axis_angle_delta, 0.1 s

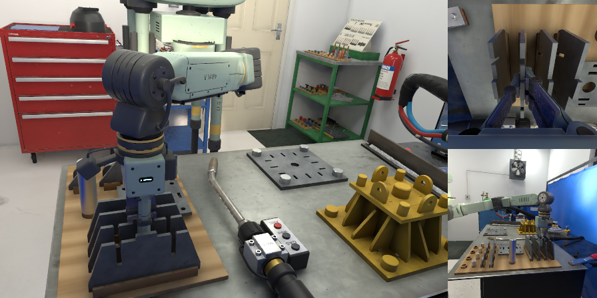R 829 -253 86, 0 0 -100, -100 1 0, 6. Base. Camera 1265 -314 432, -84 36 -40, 36 93 8

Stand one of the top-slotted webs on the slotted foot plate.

position: -0.1 0.1 3.2; rotation: -0.61 -0.79 -0.10 0.2; gripper: 0.0
base: 0.0 0.0 0.0
